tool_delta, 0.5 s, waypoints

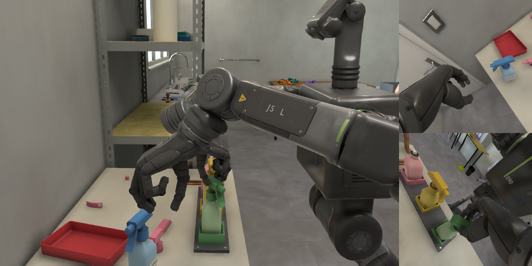R 38 370 864, 2 100 -1, 89 -1 46, 18, tips 14 28 124, 25 61 125, 6 62 125, -10 43 56, -22 42 51. L -64 273 533, 0 100 0, 100 0 -3, 27, tips 15 -26 125, 24 -68 126, 6 -68 125, -10 -41 66, -21 -39 59. Base. Camera 564, 0 26 97, 100 0 0

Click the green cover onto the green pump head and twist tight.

R499501497499499539485t506539482i496481492m499481491r500500500l500500500 L500499500t500501500i500500500m500500500r500500500l500500500 B500500500
